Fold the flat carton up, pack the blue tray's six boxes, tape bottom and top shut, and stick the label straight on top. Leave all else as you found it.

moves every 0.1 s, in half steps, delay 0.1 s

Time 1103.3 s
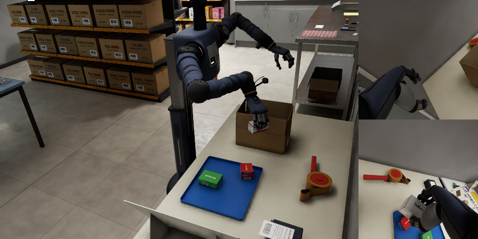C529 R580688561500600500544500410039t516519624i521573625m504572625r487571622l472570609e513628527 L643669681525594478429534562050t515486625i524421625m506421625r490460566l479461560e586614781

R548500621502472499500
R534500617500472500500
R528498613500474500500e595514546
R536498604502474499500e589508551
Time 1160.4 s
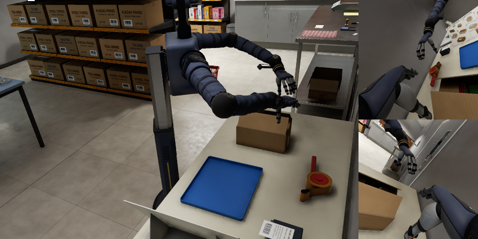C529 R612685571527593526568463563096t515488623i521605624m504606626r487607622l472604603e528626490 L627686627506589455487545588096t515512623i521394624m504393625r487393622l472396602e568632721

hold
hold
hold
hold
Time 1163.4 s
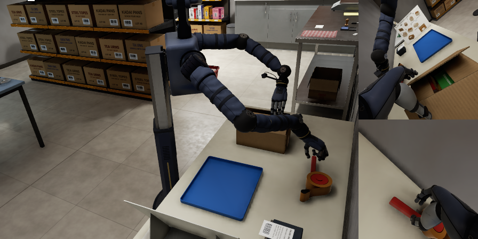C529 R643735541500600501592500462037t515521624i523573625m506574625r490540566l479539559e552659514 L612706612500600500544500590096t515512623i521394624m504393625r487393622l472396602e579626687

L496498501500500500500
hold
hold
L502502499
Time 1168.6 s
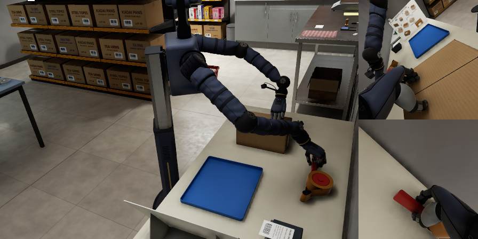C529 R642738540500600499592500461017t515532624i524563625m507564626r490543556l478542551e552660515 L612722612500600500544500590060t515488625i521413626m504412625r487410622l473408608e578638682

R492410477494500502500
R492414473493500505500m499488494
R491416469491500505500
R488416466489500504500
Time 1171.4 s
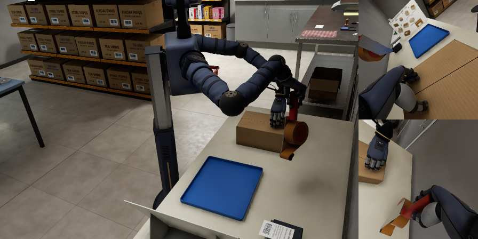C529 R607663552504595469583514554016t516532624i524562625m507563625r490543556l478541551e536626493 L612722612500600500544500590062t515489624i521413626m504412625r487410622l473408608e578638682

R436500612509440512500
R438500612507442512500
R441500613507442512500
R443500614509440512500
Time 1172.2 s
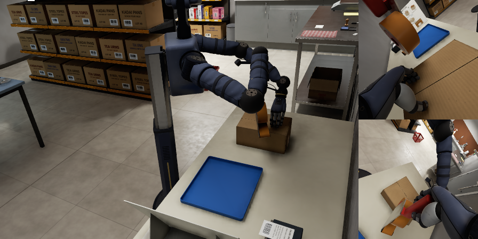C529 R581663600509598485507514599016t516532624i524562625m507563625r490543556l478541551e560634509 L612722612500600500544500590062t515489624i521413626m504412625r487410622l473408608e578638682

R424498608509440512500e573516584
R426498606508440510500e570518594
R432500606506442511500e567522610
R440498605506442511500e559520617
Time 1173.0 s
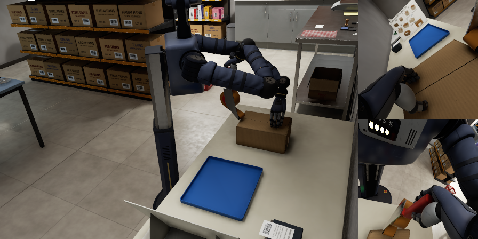C529 R553663642500600500426500568016t515531624i524562625m507563625r490543556l478541551e583641555 L612722612500600500544500590062t515489624i521413626m504412625r487410622l473408608e578638682

R496532525508454510500
R515552505505468509500
R526570490505484507500
R534562483499496498500
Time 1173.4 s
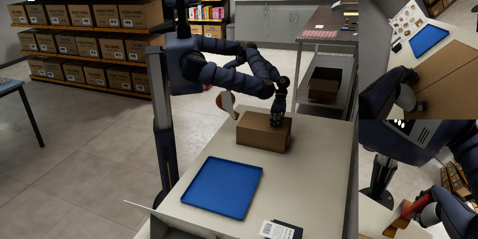C529 R554674645493600503412493547016t515531624i524562625m507563625r490543556l478541551e581649560 L612722612500600500544500590062t515489624i521413626m504412625r487410622l473408608e578638682

R537532480492500484500
R539506479486502473500
R538496482482502468500
R531496485486500473500
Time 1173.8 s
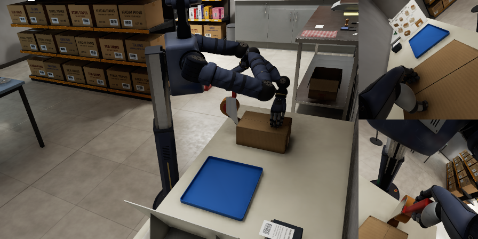C529 R562678640509599495413511547016t515531624i524562625m507563624r490543556l478541551e582645558 L612722612500600500544500590062t515489624i521413626m504412625r487410622l473408608e578638682

R518498491492500484500
R509498497495500493500
hold
hold
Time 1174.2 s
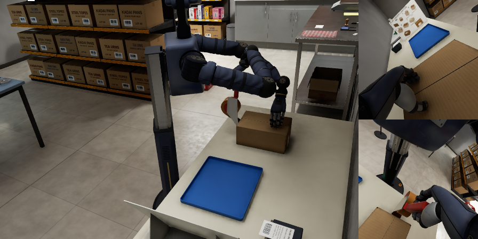C529 R564678639513599493413515547017t515532624i524564625m507565625r490543556l478541551e583644558 L612722612500600500544500590062t515489624i520413626m504412625r487410622l473408608e578638682

R500496489494500489500
R496494482493500486500t502530487i497483494m498480491
hold
R506498494
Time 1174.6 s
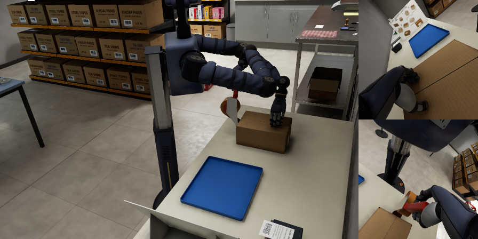C529 R562677637516598492413518546017t514533623i524565625m505566625r490543556l478541551e583643557 L612722612500600500544500590062t515490624i520413626m504412625r487410622l473408608e578638682

Rt503529488i498481493m500478490
R509498497495502491500
hold
R509496497
R509484497
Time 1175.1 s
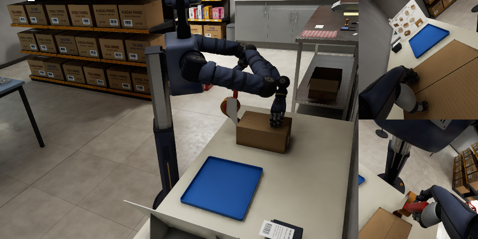C529 R562677637516598492413518546017t514533623i524565625m505566625r490543556l478541551e583643557 L612722612500600500544500590062t515490624i520413626m504412625r487410622l473408608e578638682

R509470497
R508462497
R509462497
R520468491497502497500e508470497
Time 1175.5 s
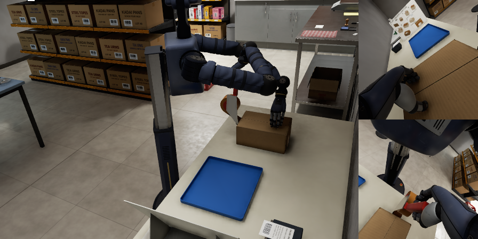C529 R562671637516598492413518546017t514533623i524565625m505566625r490543556l478541551e584639558 L612722612500600500544500590062t515490624i520413626m504412625r487410622l473408608e578638682

R531476485501502502500
R538480482504500505500
R539482479505500507500
R541488479503502508500
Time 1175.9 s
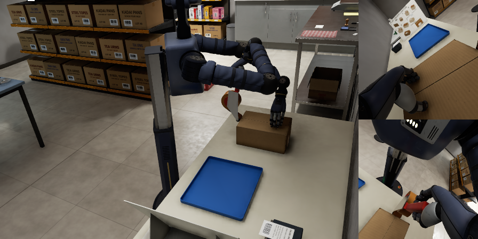C529 R566666635509599495412511547017t514533624i524565625m505565625r490543556l478541551e584639555 L612722612500600500544500590062t515490624i520413626m504412625r487410622l473408608e578638682

R541494479503502509500
R541498479506500511500
R541500479507500512500
R542502481507500514500
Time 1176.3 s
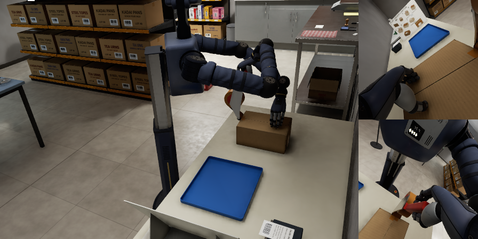C529 R574664631497600502412496547017t514532624i524564625m505564625r490543556l478541551e582642549 L612722612500600500544500590062t515490624i520413626m504412625r487410622l473408608e578638682

R542504481507500514500
R540504481507500512500t504530487m501481491
R537504480504500511500
R536504483503500508500
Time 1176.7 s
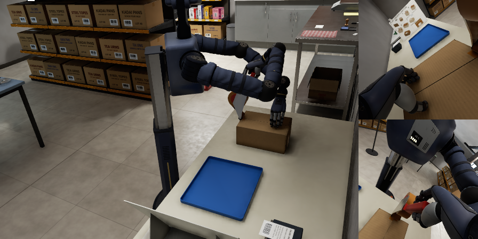C529 R581664627486599508413484546017t514531624i524563625m506563625r490543556l478541551e581644548 L612722612500600500544500590062t515490624i520413626m504412625r487410622l473408608e578638682

R532502484t504531487i496483494m497482492
R520500491
hold
hold
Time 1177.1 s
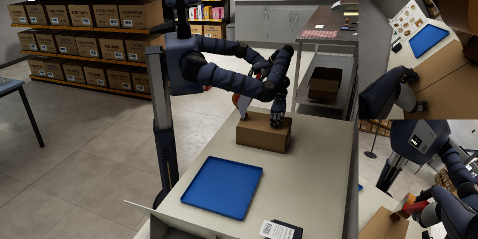C529 R587664624482598509414480546016t515531624i523563625m506563625r490543556l478541551e581644547 L612722612500600500544500590062t515490624i521413626m504412625r487410622l473408608e578638682

hold
R521502493
R536504483
R543504478e503486497
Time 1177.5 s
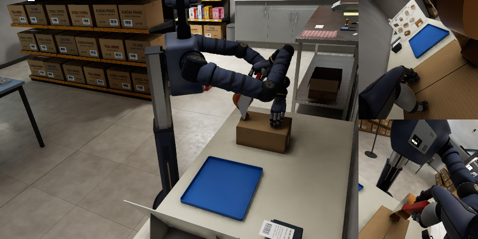C529 R589664623483598509413481546016t515531624i523563625m505563625r490543556l478541551e581643547 L612722612500600500544500590062t515490624i520413626m504412625r487410622l473408608e578638682

R544506480e504484499
R544506480e506476498
R538506482e506476498
R526506489e503482497
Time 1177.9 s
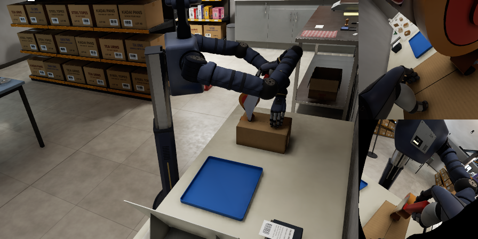C529 R598665618482598510414480546017t515531624i523563625m505563625r490543556l478541551e582638547 L612722612500600500544500590062t515490624i520413626m504412625r487410622l473408608e578638682

Rt502531487
hold
hold
R479478514496500495500
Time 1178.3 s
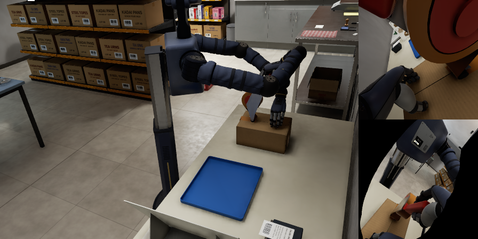C529 R599665618482598510414479546017t515531624i523563625m505563625r490543556l478541551e582637547 L612722612500600500544500590062t515490624i520413626m504412625r487410622l473408608e578638682

R455452527495500493500 L502512506
R438432535497500491500 L504498511
R433426537495500491500 L507482521
R431428533495500491500e508460505 L511466536
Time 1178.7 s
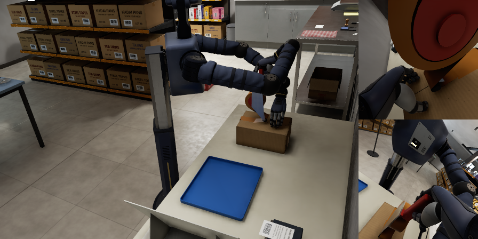C529 R590655623487599507413486547016t514532624i523563625m505563626r490543556l478541551e583633547 L613721613500600501544500590067t515493625i521412626m504411625r487410622l473408608e578636684

R434440524495502493500e506460500 L510460558t500502500i500499500m500499501
R456460501499506496500e498476484 L510474579m500499500
R482482481499514498500e490496467 L507488591
R507496466500530500500e480506445 L501494580
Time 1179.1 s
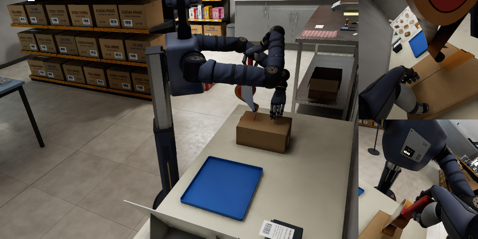C529 R578644626493600504414492550016t514532624i523563625m505563625r490543556l478541551e583627544 L615715627500600500544500590070t515495625i521411626m504411625r487410622l473408608e577631697

R519500459501546502500e472504427 L496496559
R526496459501554502500 L490494538
R526496461501558502500 L484492527
R527496463501560502500 L485490523
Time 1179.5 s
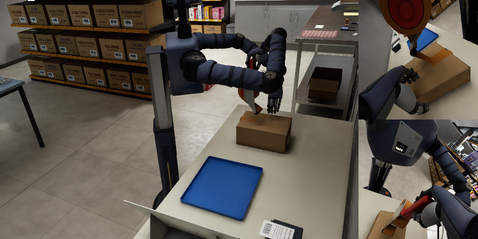C529 R582645618494600505432492572016t514532624i523563625m505563625r490543556l478541551e579628533 L614714638500600500544500590070t515496625i521411626m504411625r487410622l473408608e576630705

R528496464500560500500 L485490523
R530496466500558500500 L486492520
R529496464500558500500e455486442 L486492520
R529496464500560500500e458482449 L486492520
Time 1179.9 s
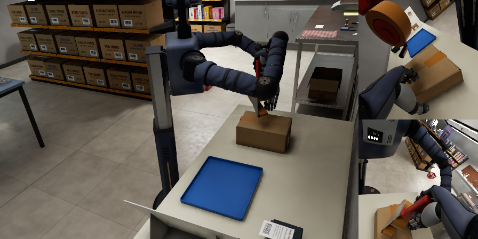C529 R590644610496600508475492596016t514532624i523563625m505563625r490543556l478541551e568626516 L611712644500600500544500590070t515496625i521411626m504411625r487410622l473408608e574626712

R528496464498560501500e460484455 L484492521
R528496464498558501500e463486462 L484492521
R528494466500558500500e461482463 L486490520
R528496466500560500500e466486470 L485492518
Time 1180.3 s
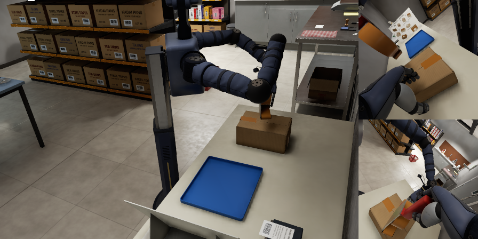C529 R596644602499600507519493598016t514532624i523563625m505563625r490543556l478541551e559623507 L608710648500600500544500590070t515496625i521411626m504411625r487410622l473408608e572624717

R531498468500560500500e472490476 L485492516
R533498467499560498500 L485492516
R533498467497560499500 L485494516
R534498471498560501500 L483494512
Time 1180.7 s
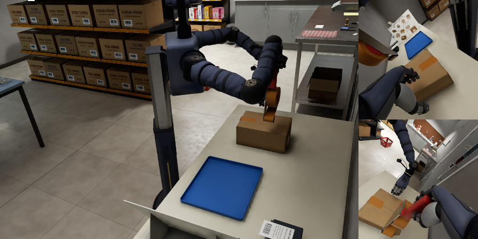C529 R603644595503600507560493580016t514532624i523563625m505563625r490543556l478541551e555621503 L604708652500600500544500590070t515496625i521411626m504411625r487410622l473408608e569622721

R535500473500558500500 L483494511
R537502474500558500500 L482494509
R540502475498560501500 L481496505
R543506478497560499500 L479498501
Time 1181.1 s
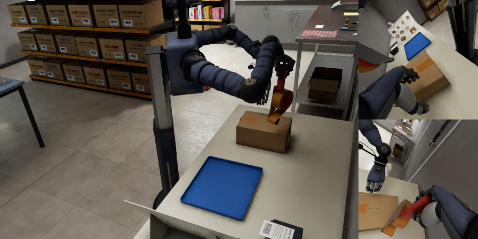C529 R612645588504600505589494546016t514532624i523563625m505563625r490543556l478541551e556620504 L601707654500600500544500590070t515496625i521411626m504411625r487410622l473408608e568621724

R548508480497560499500 L477500496
R551510483498560501500e539492533 L477500489
R558516490498560501500e544496544 L475502479
R576526504497558499500e559502564 L467510457
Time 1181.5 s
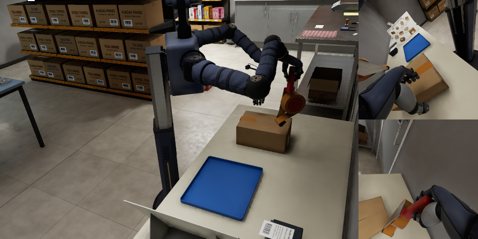C529 R621647584505600502600495509016t514532624i523563625m505563625r490543556l478541551e562619509 L597707652500600500544500590070t515496625i521411626m504411625r487410622l473408608e567620725

R592540520497556499500e569508584 L460518431
R603548531497550499500e570512598 L458524413
R599556539497542499500e559520598 L460528406
R565568538497530497500e543526582 L466538425
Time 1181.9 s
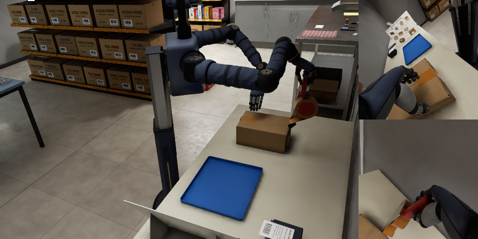C529 R640655587504600499595495468016t514532624i523563625m505563625r490543556l478541551e575621526 L589710639500600500544500590070t515496625i521411626m504411625r487410622l473408608e571621718

R525578534499518496500 L477548453
R491578527499508496500 L486550479
R470568524500502500500 L494544494
R463540520507500512500 L497528499
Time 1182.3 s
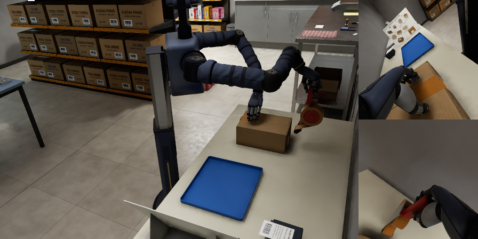C529 R647673595506600497588494453016t514532624i523563625m505563625r490543556l478541551e581630538 L584721627500600500544500590070t515496625i521411626m504411625r487410622l473408608e575628707

R464512519513500525500t504530487i498482493m501482491 Li500499500
R470498517517500530500 Lm500499501
R472498517518500532500m499484492
R483498511510500522500t504533486i498486495m498487495 Lt499498500i500498500
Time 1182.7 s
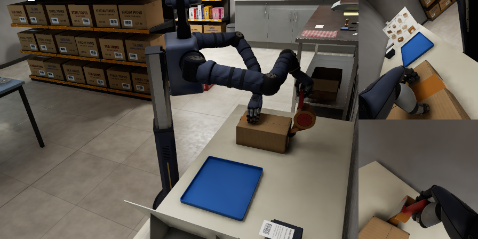C529 R639676599489599507587513453016t514529625i523560624m508561624r490543556l478541551e580632538 L584722627500600500544500590070t516497624i521412625m504412625r487410622l473408608e575628707

R492498507504498511500
Ri497482493m499483493 Lm499498501
Li499497500
hold
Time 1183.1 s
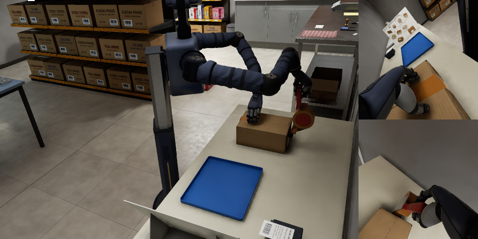C529 R638676600484598508587518454017t514531624i522563625m508564625r490543556l478541551e581632539 L584722627500600499544500590070t516497624i521412625m504411625r487410622l473408608e575628707

R499492504506500511500 Lt499497500
R501488508508500516500
R501490508 Lt498497500
R499496504505500509500t505530487m497480491e504490505 Lm499498502
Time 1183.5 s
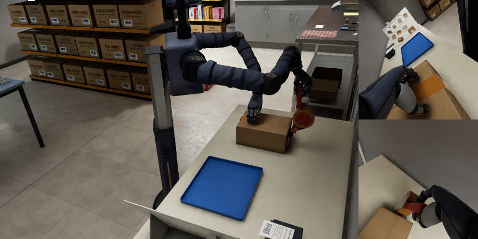C529 R638675601480597510586522454018t514532624i522564625m508565626r490543556l478541551e581631540 L584722627500600499544501590070t516496624i521411626m504411625r487410622l473408608e575628708

Li500497499
hold
R496496501 Li501500500
R496484501 Lt498496500i500502500
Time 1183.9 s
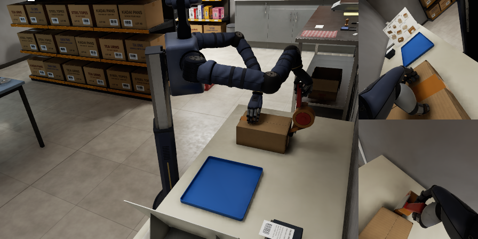C529 R638674601480597511586522454018t514532624i522565625m505565626r490543556l478541551e581630540 L584722627500600499544501590072t515497624i521409625m504411625r487410622l473408608e575628708

R498468501 Lm498497501
R498462501 Li500501500
R495462504503500508500 Lm498497502
R484468510501500502500 Lt498495501
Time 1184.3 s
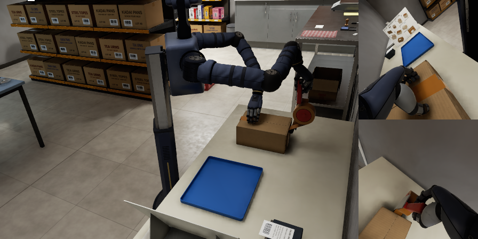C529 R638667601481598511586522454018t514532624i522565625m505565626r490543556l478541551e582627540 L584722627500600499544501590071t515497624i521410625m504411625r487410622l473408608e575628708

R474476516497500497500t505529488 Lm499496502
R468482518495500493500
R466484519495500491500
R466490519495500491500
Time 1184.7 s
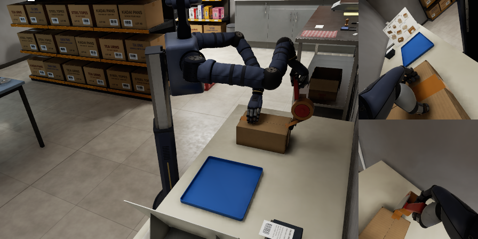C529 R632663604490599506588511454018t514532624i522564625m505565625r490543556l478541551e582625540 L584722627500600499544501590070t515496625i521410625m504411625r487410622l473408608e575628708

R466494519494502489500e504480505 L501516502
R464498519493502488500e505468507 Le502504493
R464498519491500486500e506464511
R467500520490500484500e507466519 Lt499495499m499496501
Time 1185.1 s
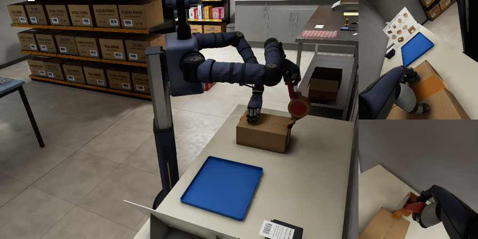C529 R625662608502600499588497453017t515531624i522563625m505563625r490543556l478541551e583620542 L584722627500600499544501590070t515496625i521410625m504411625r487410622l473408608e575628707

R466504519489500483500e507468525
R468504518491500482500t503531487m500483492e506464523
R470504517493500486500e506464530 Lt499496500
R469502515495500491500e505464526 Lm499496502
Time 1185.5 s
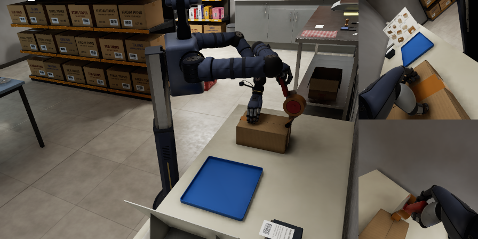C529 R618663612516598492587482454016t516531624i522563625m506562625r490543556l478541551e584612547 L584722627500600499544501590070t514495624i521410625m504411625r487410622l473408608e575628707

R471502515e503470526 Lt500497501
R484500508t501530488e501482515
hold
hold
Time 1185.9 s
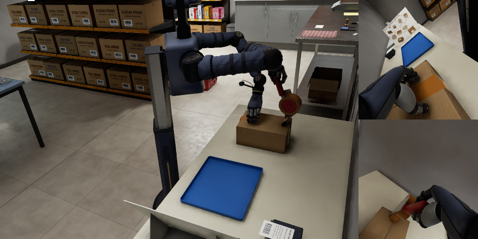C529 R613663614517598491587480454016t515531624i522563625m506562625r490543556l478541551e585609550 L584722627500600499544501590069t514495624i521410625m504411625r487410622l473408608e575628707

hold
Lt500497500m499495501
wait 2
R503502497 Lt500498500
hold
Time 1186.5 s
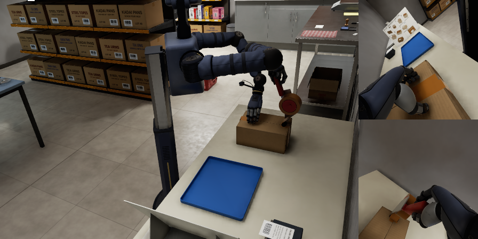C529 R613663614517598491587481454016t515531624i522563625m506562625r490543556l478541551e585609550 L584722627500600499544501590069t514495624i521410625m504411625r487410622l473408608e575628707

Lt501498500
hold
L499512504501498502500t501498501m499494502
R498506490e498494494 L488494513498492501500
R496510482e495488487 L470478524496484501500
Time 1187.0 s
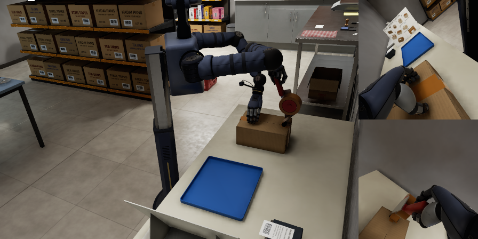C529 R613663613517598491587481454016t514531624i522563625m506563625r490543556l478541551e584608549 L583721628500600498542501591070t515494625i521410625m503407627r487410622l473408608e574627709

R496508484501502502500e495486487 L452488537490472502500t501501500m501500500
R498504494e497484497 L435512549486462503500t500502499m501504498
R500504500501500504500e497486499 L427528556484458504500m501505498
Re497484499 L427530556482458502500m500503499
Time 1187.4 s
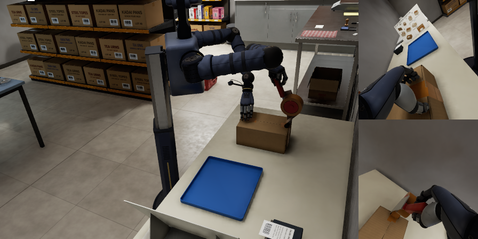C529 R613664611517598492586481453017t514531624i522563625m506563625r490543556l478541551e584605548 L572721635500600491522509597070t513494624i521410625m504409626r487410622l473408608e570624720

R502504499e497480503 L424536555482458502500
R502504499501500504500e497484503 L426538554484460504500
R502504499502500506500 L432546546486464503500r501504500
R502504499502500506500 L448552532488470502500r500501500e408586563
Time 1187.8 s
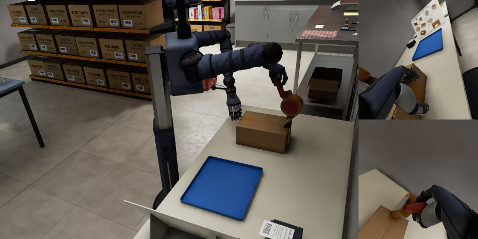C529 R613664611515599492587483453017t514531624i522563625m506563625r490543556l478541551e583601548 L555730648504597477488523597070t515495624i521410625m504410625r487410622l473408608e554634739

R501504497502500506500 L476570509494482502500e430592530
R497504499505500507500 L501580491498494501500e462586495
R488506507505500509500t502531487i499482493 L518564479e484566480
R473506514505500509500 L521540482
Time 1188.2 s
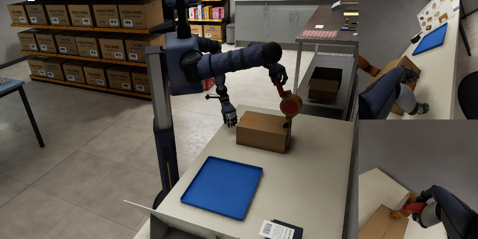C529 R612663612512599494587486453017t514531624i522563625m506563625r490543556l478541551e583601548 L553745647505597475480526595070t515495624i521410625m504410625r487410622l473408608e543651741

R461506521e502490518 L516516490
R453506528e501474532 L506504500
R451508528e499466539
R453508528e497464539
